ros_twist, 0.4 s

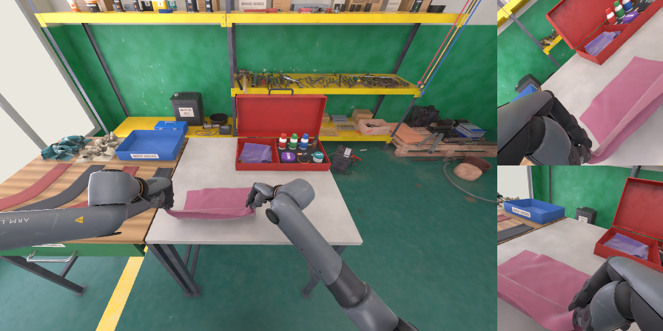R 528 -5 912, -8 46 -89, 98 17 0, 0, tips 15 41 123, 24 50 125, 6 48 125, -14 42 56. L 495 260 965, -1 0 -100, -99 16 1, 0, tips 16 -38 122, 24 -48 124, 6 -43 123, -14 -43 57. Base. Head 0 42. Camera 134 0 1460, 74 0 -67, 0 -100 0

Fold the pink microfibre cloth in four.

right_twist: {linear: {x: -0.004, y: -0.001, z: -0.010}, angular: {x: 0.00, y: 0.00, z: 0.00}}
right_gripper: {position: 0.000}
right_thumb: {thumb_x: 0.000, thumb_y: 0.000, thumb_z: 0.000}
right_index: {index_x: 0.000, index_y: 0.000, index_z: 0.000}
right_middle: {middle_x: 0.000, middle_y: 0.000, middle_z: 0.000}
right_ring: {ring_x: 0.000, ring_y: 0.000, ring_z: 0.000}
left_twist: {linear: {x: -0.005, y: 0.001, z: -0.008}, angular: {x: 0.00, y: 0.00, z: 0.00}}
left_gripper: {position: 0.000}
left_thumb: {thumb_x: 0.000, thumb_y: 0.000, thumb_z: 0.000}
left_index: {index_x: 0.000, index_y: 0.000, index_z: 0.000}
left_middle: {middle_x: 0.000, middle_y: 0.000, middle_z: 0.000}
left_ring: {ring_x: 0.000, ring_y: 0.000, ring_z: 0.000}
cmd_vel: {linear: {x: 0.000, y: 0.000}, angular: {z: 0.000}}
head: {pan: 0.00, tilt: 0.00}
